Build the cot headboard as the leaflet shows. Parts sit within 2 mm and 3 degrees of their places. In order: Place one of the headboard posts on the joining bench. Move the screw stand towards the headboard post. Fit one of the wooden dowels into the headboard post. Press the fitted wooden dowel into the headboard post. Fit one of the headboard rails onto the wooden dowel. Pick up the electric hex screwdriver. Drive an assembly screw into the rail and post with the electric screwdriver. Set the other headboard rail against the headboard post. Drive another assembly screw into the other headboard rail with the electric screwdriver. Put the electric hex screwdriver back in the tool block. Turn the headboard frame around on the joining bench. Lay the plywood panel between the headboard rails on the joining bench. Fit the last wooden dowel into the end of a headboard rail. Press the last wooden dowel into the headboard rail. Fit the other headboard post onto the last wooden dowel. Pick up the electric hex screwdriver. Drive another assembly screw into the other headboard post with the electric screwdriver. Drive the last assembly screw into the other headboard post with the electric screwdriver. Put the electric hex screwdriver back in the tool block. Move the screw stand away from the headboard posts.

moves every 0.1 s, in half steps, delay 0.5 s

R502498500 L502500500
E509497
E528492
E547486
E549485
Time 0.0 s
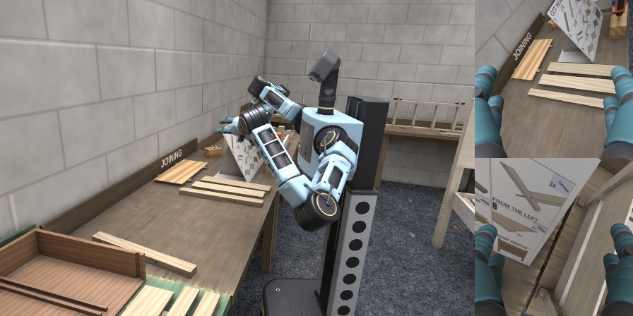C518 R537591709443582510486478597112t519434631i519566631m481566631r481434631e530534638 L503565519482540590595532505112t519566631i519434631m481434631r481566631e555594432

E534490
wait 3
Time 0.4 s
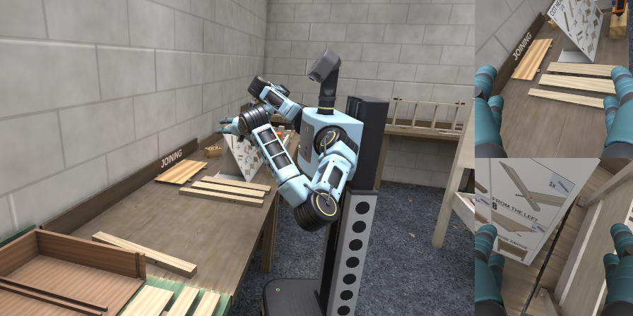C518 R537591709444582510486478597112t519434631i519566631m481566631r481434631e530534638 L503565519482540590595532505112t519566631i519434631m481434631r481566631e555594432

hold
hold
hold
R502498498 L502498498
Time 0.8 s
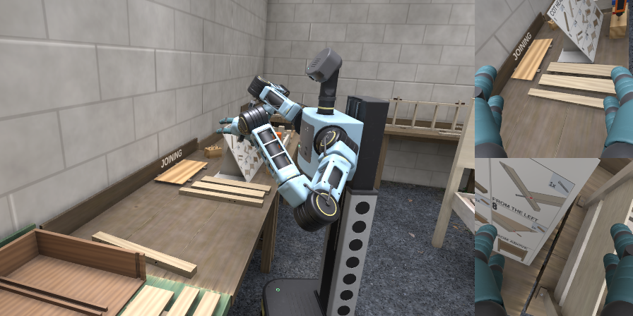C518 R537591709444582510486478597112t519434631i519566631m481566631r481434631e530534638 L503565519482540590595532505112t519566631i519434631m481434631r481566631e555594432

R502492498e500492498 L502490498e500492500
R502478498e500480500 L502478498e500480500
R502464498e500464500 L504464498e500464500
R502448498e500454498 L504450498e498452500
R502436500e500446498 L504436498e492444502
R502436500e500444498 L502436498e494444502
R502438500e500444498 L502438500e494442502
R502444498e500446500 L502444500e498446502
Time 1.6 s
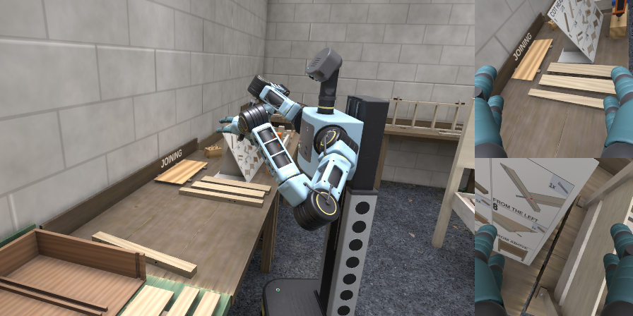C518 R537589709444582510486478597112t519434631i519566631m481566631r481434631e530533638 L502563519482540590595532505112t519566631i519434631m481434631r481566631e554593432

R502444498e498446500 L502446500e500446500
R502444498e498444500 L502444498e500446500
R502444500e500444500 L502444498e500444500
R502444500e500444500 L502442498e498444500
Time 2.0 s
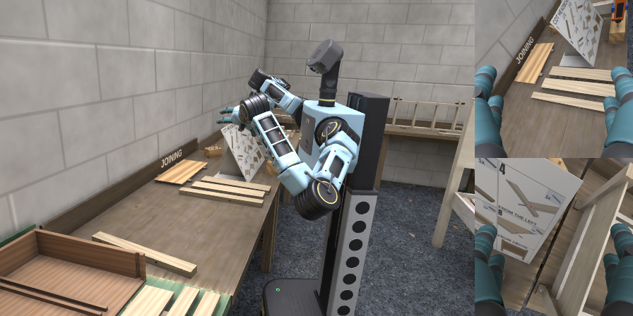C518 R537580709443582510486478597112t519434631i519566631m481566631r481434631e530525638 L503554519482540590595532505112t519566631i519434631m481434631r481566631e554585432

R502444500e500446500 L502444500e498446500
R502446498e498448500 L502448500e500448500
R502446498e498446500 L502448498e500448500
R502446498e498446500 L504446498e502446500
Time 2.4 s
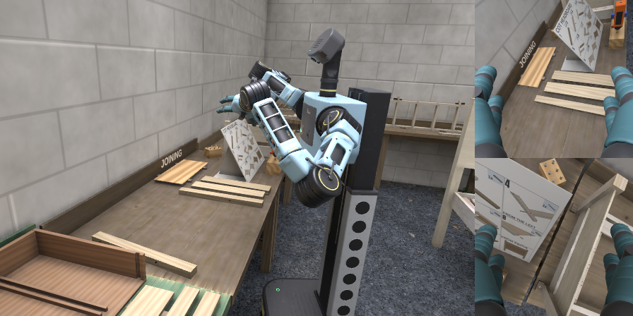C518 R537571709443582510486478597112t519434631i519566631m481566631r481434631e530516638 L503545519482540590595532505112t519566631i519434631m481434631r481566631e554576432

R504442498e500444500 L504442498e500444500
R504442498e500444500 L504442498e500444500
R504448500e500446500 L502448498e502446500
R502460500e498452502 L502460498e508454500
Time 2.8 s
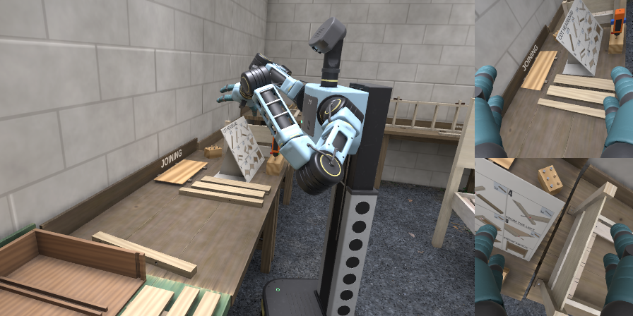C518 R537562709443582510486478597112t519434631i519566631m481566631r481434631e530507638 L502536519482540590595532505112t519566631i519434631m481434631r481566631e554567432

R502474500 L502476500e506470500
R502486498
hold
hold
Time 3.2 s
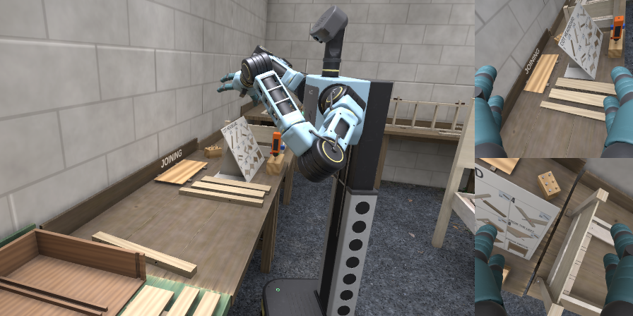C518 R537553709443582510486478597112t519434631i519566631m481566631r481434631e530498638 L503527519482540590595532505112t519566631i519434631m481434631r481566631e554558432

hold
hold
B500504500
B501510500
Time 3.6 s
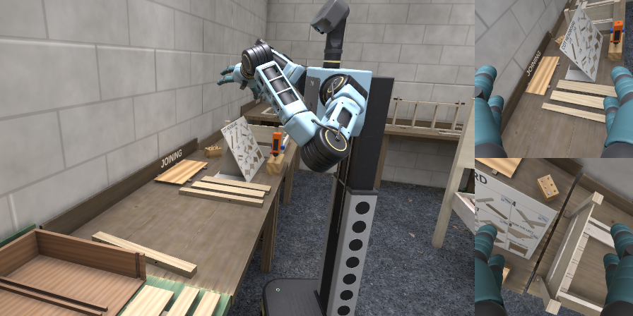C518 R537549709443582510486478597112t519434631i519566631m481566631r481434631e530492639 L503523519482540590595532505112t519566631i519434631m481434631r481566631e555552432

B501517500
B502523500
B502529500
B503534500
B503539500
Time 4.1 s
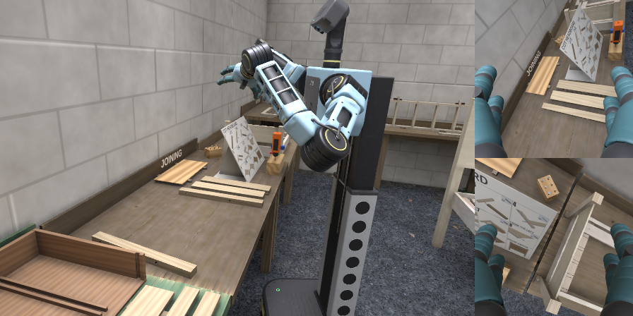C518 R537549708444582510486479597112t519434631i519566631m481566631r481434631e530492638 L503522519482540590595532505112t519566631i519434631m481434631r481566631e555552432

B504544500
B504549499
B504554499
B504558500
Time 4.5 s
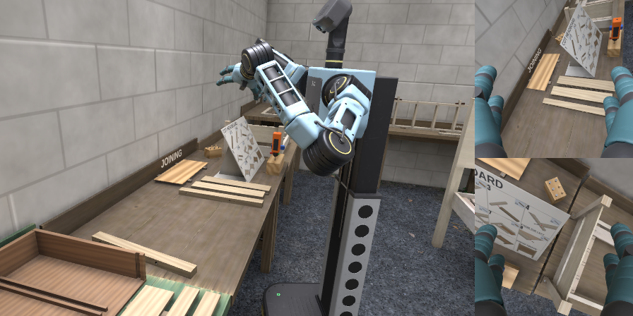C518 R536548696444582510486478597112t519434631i519566631m481566631r481434631e529492624 L502523507482540590595532505112t519566631i519434631m481434631r481566631e554552418

B504561500
B505563500
B505565500
B505567500
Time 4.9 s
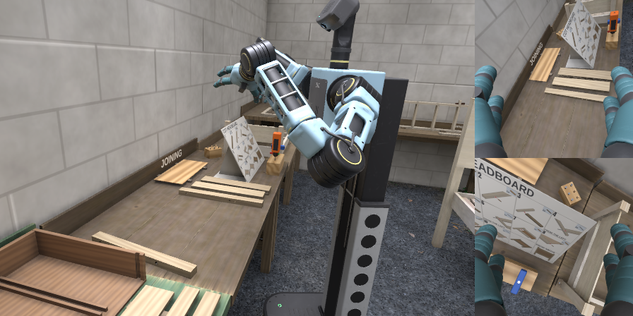C518 R536549680444582510486479597112t519434631i519566631m481566631r481434631e528492609 L501522491482540590595532504112t519566631i519434631m481434631r481566631e553552403

B505568500
B505569500
B505569499
B506568499
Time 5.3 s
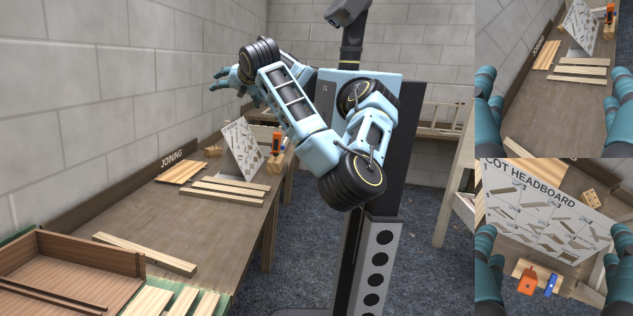C518 R534548649443582510486478597112t519434631i519566631m481566631r481434631e527492575 L500522460482540590595532505112t519566631i519434631m481434631r481566631e551552369

B506567500
B505566500
L502498500 B504563500
B504560500
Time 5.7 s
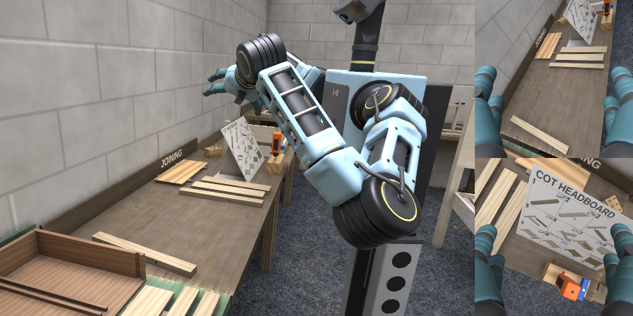C518 R533548623444582510486479597112t519434631i519566631m481566631r481434631e525492552 L498522433482540590595532504112t519566631i519434631m481434631r481566631e550552346

B505557500
B504553499
B504549499
B503544500
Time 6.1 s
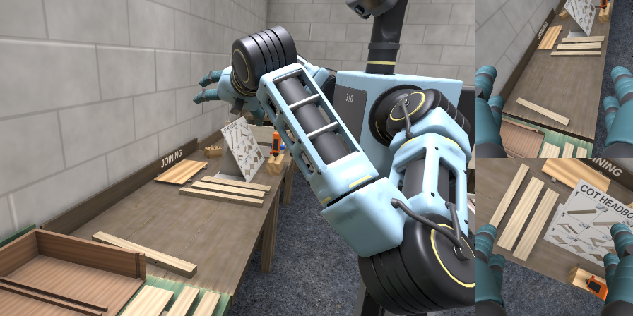C518 R531548589444582510486478597112t519434631i519566631m481566631r481434631e524492516 L496523400482540590595532504112t519566631i519434631m481434631r481566631e548552309

B503539500
B502534500
B502529500
B502522500
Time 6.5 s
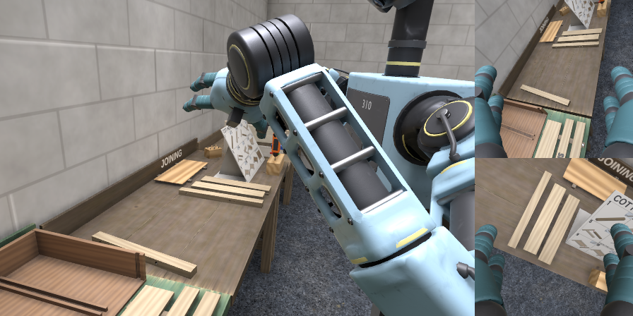C518 R530548567444582510486478597112t519434631i519566631m481566631r481434631e523492497 L495522377482540590595532504112t519566631i519434631m481434631r481566631e547552291

B502516500
B501510500
hold
hold
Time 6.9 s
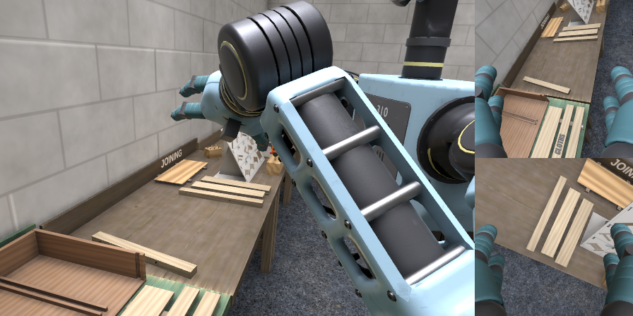C518 R529548549444582511486478597112t519434631i519566631m481566631r481434631e522492479 L494522360483540590595532504112t519566631i519434631m481434631r481566631e546552273

hold
hold
hold
hold
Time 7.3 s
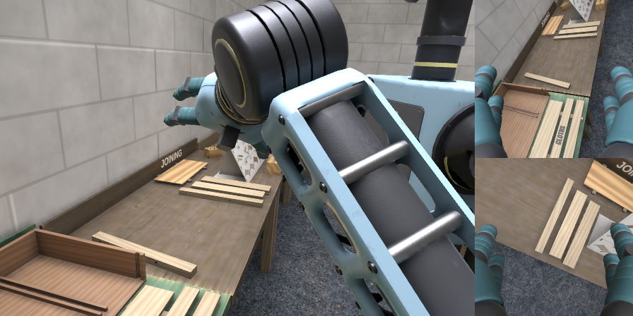C518 R529548541444582511486478597112t519434631i519566631m481566631r481434631e521492472 L493522352483540590595532504112t519566631i519434631m481434631r481566631e545552265

hold
hold
hold
R512494498510504478500t500506500i500494500m500494500r500506500
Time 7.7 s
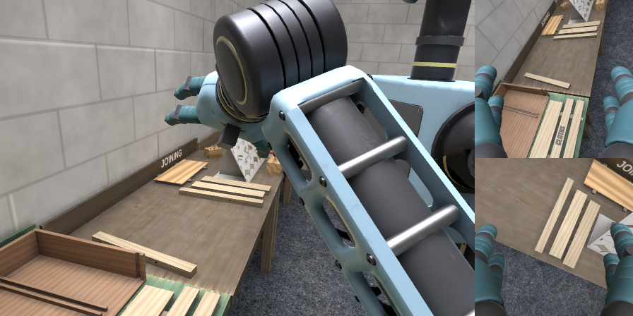C518 R529548542444582510486479597112t519434631i519566631m481566631r481434631e521492472 L494522353482540590595532504112t519566631i519434631m481434631r481566631e545552265

R520490498521510454500t500512500i500488500m500488500r500512500
R524486496529512437500t500512500
R524484494531514429500t500511500i500489500m500489500r500511500
R526482495532514427500t500511500i500489500m500489500r500511500
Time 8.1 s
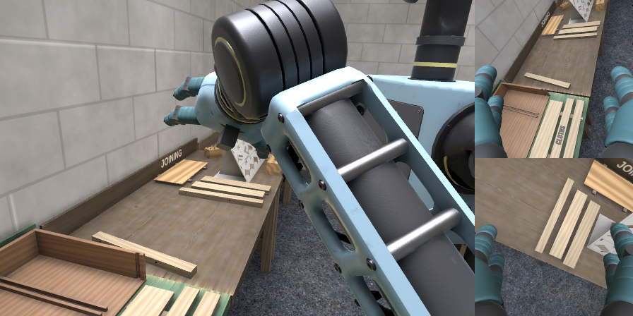C518 R529548542444582510486478597112t519434631i519566631m481566631r481434631e521492472 L494522353483540590595532504112t519566631i519434631m481434631r481566631e545552265

R526482497534514427500t500511500i500489500m500489500r500511500
R524482496534514427500t500511500i500489500m500489500r500511500
R518478496534512427500t500510500i500490500m500490500r500510500
R510472492536512425500t500504500i500496500m500496500r500504500
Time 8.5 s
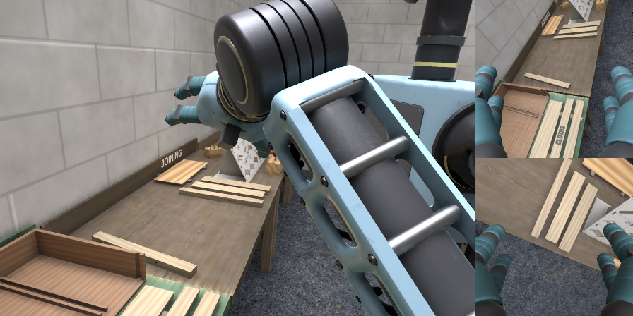C518 R532547542465591522485471595093t519446631i519555632m481555632r481445632e513498462 L494522353482540590595532504112t519566631i519434631m481434631r481566631e545552265

R504466490536510425500t500504500i500496500m500496500r500504500
R496460488536508427500t500500499i500500499m500500499r500500499
R490454486536506427500t500512498i500482497m500482497r500518497
R484448484536504427500t500501500i500497500m500497500r500503500
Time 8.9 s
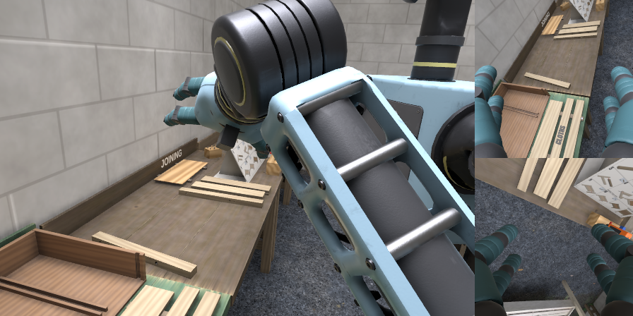C518 R537544542506591540479462590068t519459631i519543632m481543632r481457632e505514450 L494522353482540590595532504112t519566631i519434631m481434631r481566631e545552265

R476442484538504427500t500514498i500478496m500478496r500522496
R468440481538502427500t500495501i500505501m500505501r500495501
R462438477538500427500
R455442473536500427500
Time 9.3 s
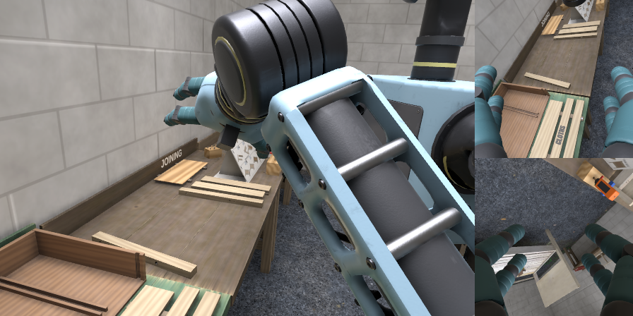C518 R538538541543572555466456583060t519463631i519539631m481539631r481461631e504532441 L493522352482540590595532504112t519566631i519434631m481434631r481566631e545552265

R445444471536498427500
R429448465536496427500e554596513
R415452460536494425500e558590517
R401456454536492425500
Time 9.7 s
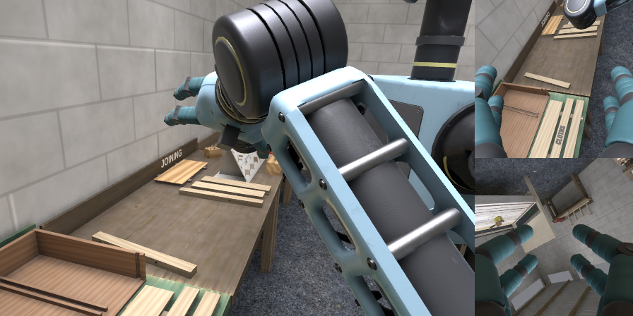C518 R535530538564541564452457576037t519472630i519525630m481525630r481475630e507545437 L494522352482540590595532504112t519566631i519434631m481434631r481566631e545552265

R393460452536492425500
R389462450536490425500
R387466448534490425500
R385478446534490425500
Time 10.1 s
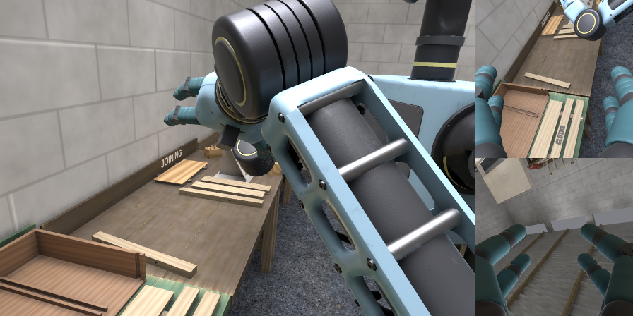C518 R527519534572500569435466567055t519464631i519535631m481535631r481465631e513560436 L494522352482540590595532504112t519566631i519434631m481434631r481566631e545552265

R383492444532490425500
R381514440532490425500
R379530438530490427500e550536519
R379544438530490427500e546530517
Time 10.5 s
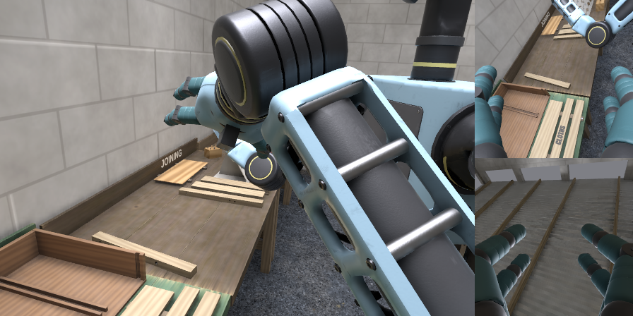C518 R507511525557453568419487558056t519464631i519536631m481536631r481464631e524573440 L494522352483540590595532504112t519566631i519434631m481434631r481566631e545552265

R379548438527490429500
R381550438527490429500
R381552438528490427500
R387558438528492427500
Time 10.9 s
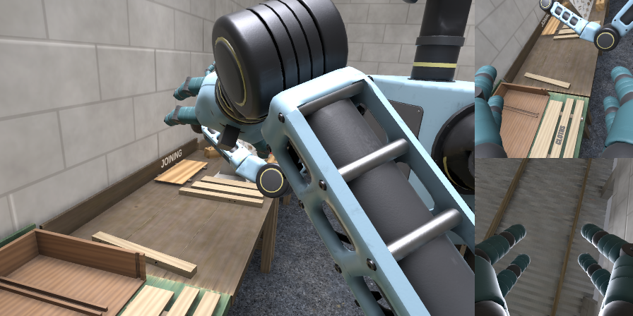C518 R487509515527424560416512553056t519464631i519536631m481536631r481464631e532580443 L494522352483540590595532504112t519566631i519434631m481434631r481566631e545552265

R393568436528492425500
R405582436528494425500
R417596438530494423500
R429608441530496423500
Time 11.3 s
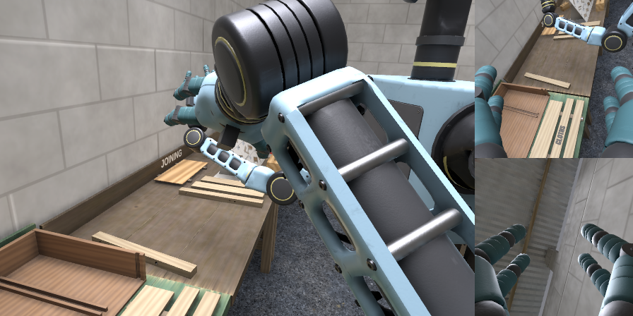C518 R468516506495413550421534552056t519464631i519536631m481536631r481464631e537583444 L494522352483540590595532504112t519566631i519434631m481434631r481566631e545552265

R437614443528498423500
R441616443528498425500
R441614441528498425500
R443616443530500423500
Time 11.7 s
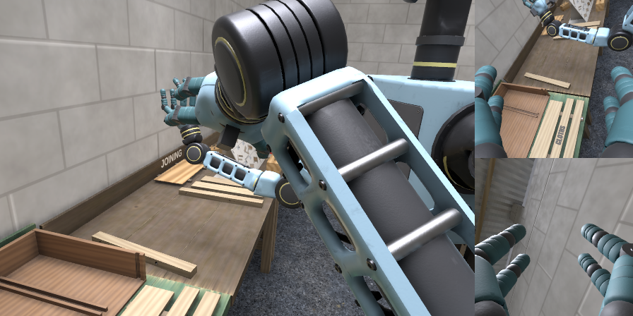C518 R449527495458417536437555555056t519464631i519536631m481536631r481464631e543586448 L494522352483540590595532504112t519566631i519434631m481434631r481566631e545552265

R449616443530500423500
R461614445530502423500
R475614447532504425500
R489612450534504425500e508504490
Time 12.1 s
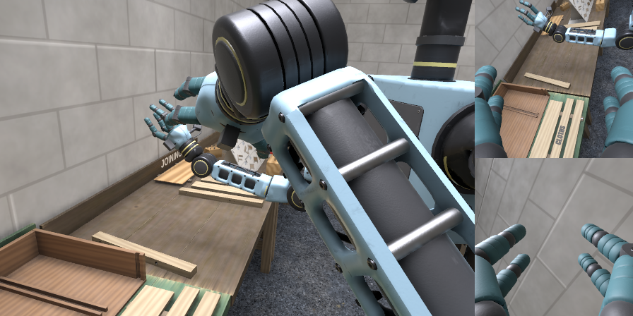C518 R436548483422441523466569564056t519464631i519536631m481536631r481464631e553589451 L494522352483540590595532504112t519566631i519434631m481434631r481566631e545552265

R501614452534506425500e506504488
R511612454534508425500
R515614456534510425500
R517614456536508427500
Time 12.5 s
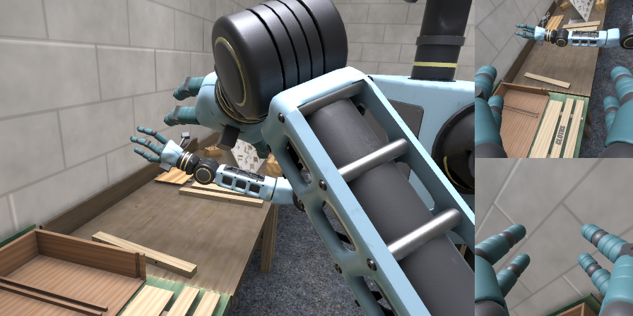C518 R428566475406471517492567574056t519464631i519536631m481536631r481464631e554590451 L494522352482540590595532504112t519566631i519434631m481434631r481566631e545552265

R515614454536508427500e469494463
R515614454534508427500e457490463
R513608456531510429500e449484463
R511576468523506448500e457486471
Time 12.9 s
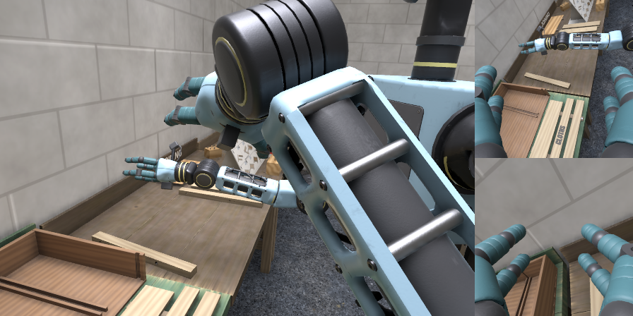C518 R426586467402508518520549585056t519464631i519536631m481536631r481464631e556590448 L494522352482540590595532504112t519566631i519434631m481434631r481566631e545552265

R508540482515504470500
hold
hold
hold
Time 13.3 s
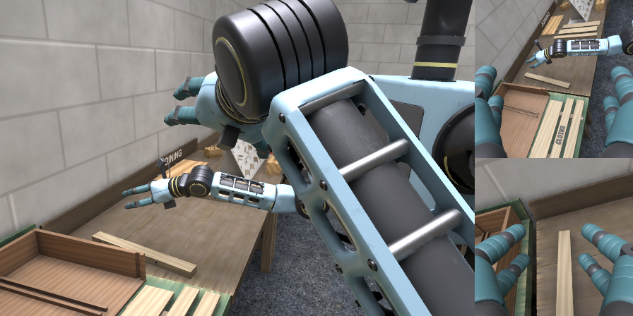C518 R428605460414542528538519590056t519464631i519536631m481536631r481464631e552590442 L494522352482540590595532504112t519566631i519434631m481434631r481566631e545552265

hold
R502540498
R502580496
R504606496
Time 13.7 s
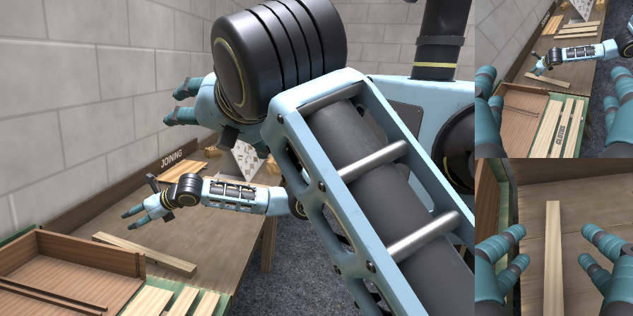C518 R430616456426557536543500590056t519464631i519536631m481536631r481464631e547588438 L493522352482540590595532504112t519566631i519434631m481434631r481566631e545552265

R506608496498498500500
R506598498
R504584498
R504558500
